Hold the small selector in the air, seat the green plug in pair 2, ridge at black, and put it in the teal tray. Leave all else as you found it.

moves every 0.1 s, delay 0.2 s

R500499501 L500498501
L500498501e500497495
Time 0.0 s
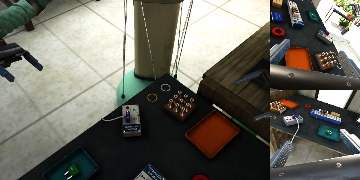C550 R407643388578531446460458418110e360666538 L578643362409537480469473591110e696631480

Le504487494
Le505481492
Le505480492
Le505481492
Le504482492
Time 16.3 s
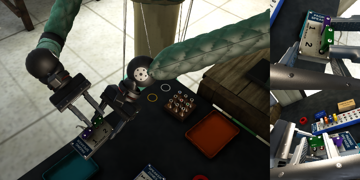C550 R469643343569549447433517428035e396679477 L470658345445572458426480564065e617573392

hold
hold
R501500501500500500510
R501500501500500500506
hold
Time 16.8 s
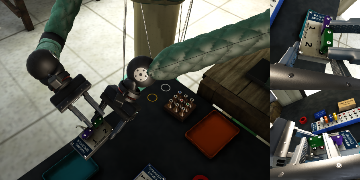C550 R469644344569549447433517428035e396679478 L470658345445573459426480564065e616573392

hold
R502499500 L502497501
R502496499
R503492497
R504489496e507493488
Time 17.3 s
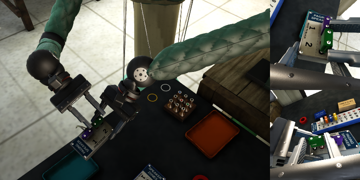C550 R469644344570548447433517428041e396679478 L470658345445573459426480564065e616573392

R504489496e507493488
R502492498e505496491
Re504499494
hold
R501498502500500501471
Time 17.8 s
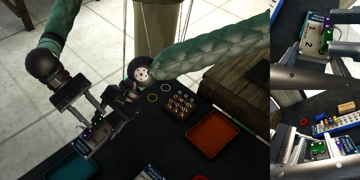C550 R470641342570549447433517428041e397677475 L470658345445572458426480564065e617573392

hold
R501498501500500500500
hold
R502499501
R501502502
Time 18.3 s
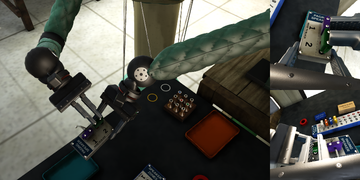C550 R470641342569549447433517428012e397677474 L470658345445572458426480564065e617573393

R501505503
R501507504
R501509504
R500510504
R500511504
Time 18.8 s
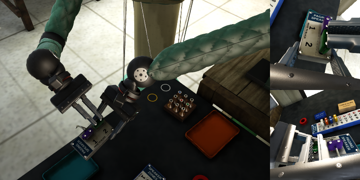C550 R470643343569549447433517428012e397678476 L470659345445573459426480564065e616573392

R501512504
R502510504 L501492500499500502500
R502505503
R502501501
R501493499
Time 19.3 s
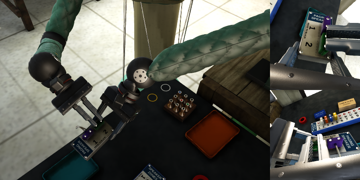C550 R470646344570548446433517428012e397680479 L470660346445573459426480564065e616573392

R500486499
R496480501e500492487
R493479504e499493490
R495486504
R499494502
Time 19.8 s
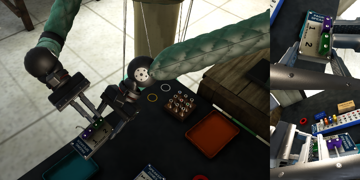C550 R469641343569549447433517428012e396677476 L470658345444572459426480564065e617573393

hold
L501498501
R501498501
R500495502
R497489503
R493481505 L499499500498500500500
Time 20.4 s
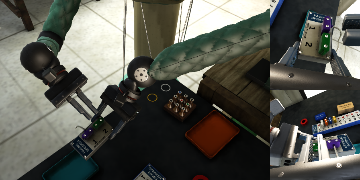C550 R467638344569549447433517428012e395676475 L470658345444572459426480564065e617573392

R490473507500500500537 L496501499497501500500
R487467509 L492505497496501500500
R485462510e491486489 L488508494494501500500
R484464510e491487490 L482512491491502500500
R487469510e492488491 L477515488489503500500
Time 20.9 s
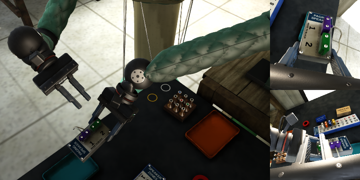C550 R462625347569549447433517428032e391672474 L468660344445571456426483566065e615575392

R491478508 L476518485489502500500
R495485505 L476520484489502500500
R499492503 L480519484491502500500e471526498
L484516485493501500500e474520499
L490511489e478515499
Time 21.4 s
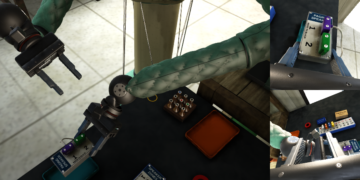C550 R456613350569549447433517428049e386666471 L455671335443563446429497571065e603589390

L496506493e487510500
L499501498e491506500
Le494504500
hold
hold
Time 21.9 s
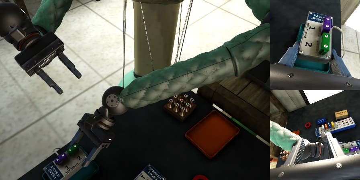C550 R456613351569549447433517428049e385666471 L450676331443560444430500571065e596594390

hold
hold
R501498501
hold
hold
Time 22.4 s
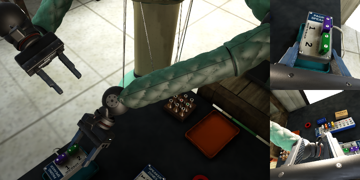C550 R456613350569549447433517428049e385666471 L450676331443560444430500571065e596594390

hold
L501502501
L501508500
L501515500
L502519501
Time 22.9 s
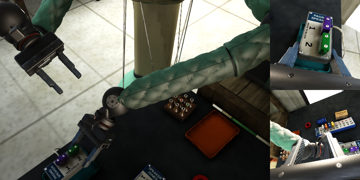C550 R456613350569549447433517428049e385666471 L450678330443561444430500571065e596595390

L502517501
L502512501e491511501
L501507502e490505500
L501503502e491506500
L501500501e492505500
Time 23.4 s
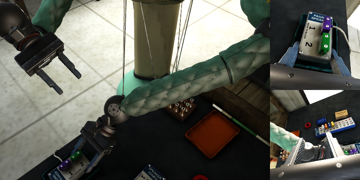C550 R456613350569549447433517428049e385666471 L451687330443560444430500571065e595603391

Le493504500
hold
hold
L501498501500501500510
hold
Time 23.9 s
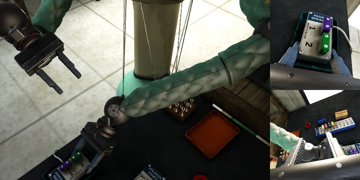C550 R456613350569549447433517428049e385666471 L451688330443560444430500571065e594603391

hold
hold
hold
L501496502
L502493503
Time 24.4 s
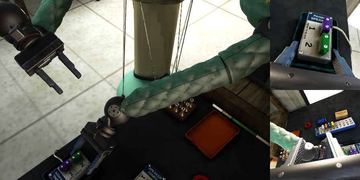C550 R456613350569549447433517428049e385666471 L451688330443561445430500572075e594603391

L504485504
L507478506
L510469509
L512462512e512477498
L513460514e512473498
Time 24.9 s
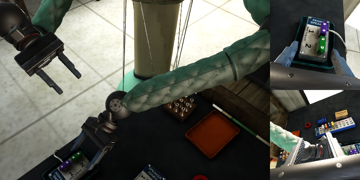C550 R456613350569549447433517428049e385666471 L453681332443561444430500572075e597600391

L514463513e512476499
L511471511e507480499
L507481507
L504489504500500500500
hold
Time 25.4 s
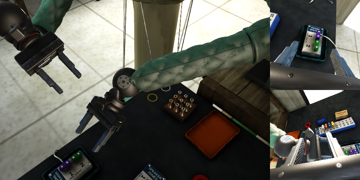C550 R456613351569549447433517428049e385666471 L459663338443560444430500572075e607586391

hold
hold
hold
hold
hold
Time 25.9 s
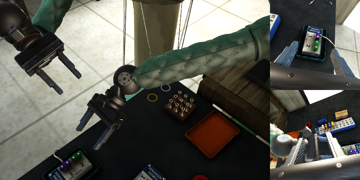C550 R456613350569549447433517428049e385666471 L459661338443561444430500571075e608585391

hold
hold
hold
hold
hold
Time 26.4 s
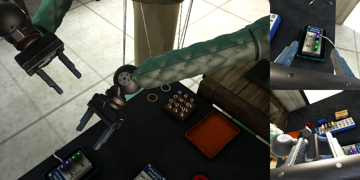C550 R456613350569549447433517428049e385666471 L459661338443560444430500571075e608585391

done
